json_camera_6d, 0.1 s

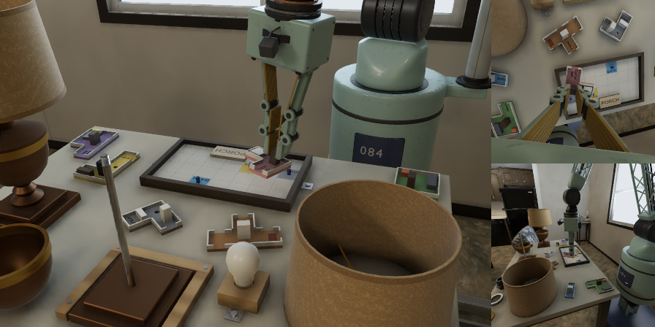R 60 -38 833, -6 84 54, -78 -38 50, 15. Camera 492, -3 -87 -50
{"arm": {"position": [0.060, -0.038, 0.833], "rotation": [-0.623, 0.389, -0.679, -0.780, -0.375, 0.501], "gripper": 0.015}}

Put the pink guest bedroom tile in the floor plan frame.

{"arm": {"position": [0.032, -0.045, 0.843], "rotation": [-0.419, 0.462, -0.781, -0.906, -0.269, 0.326], "gripper": 0.000}}
